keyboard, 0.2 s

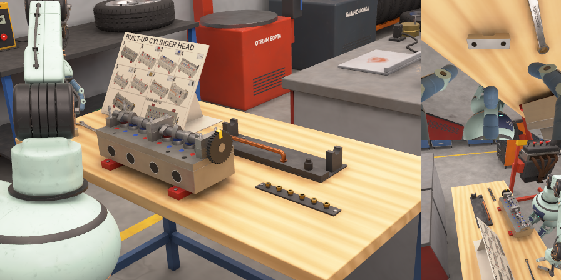R -500 547 1671, 5 94 -35, 93 -17 -32, 69, tips 0 -58 146, 55 31 147, 6 -3 134. Base. Camera 655, -2 38 92, 100 6 0

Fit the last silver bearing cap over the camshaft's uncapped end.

> a6 f26 w2 q1
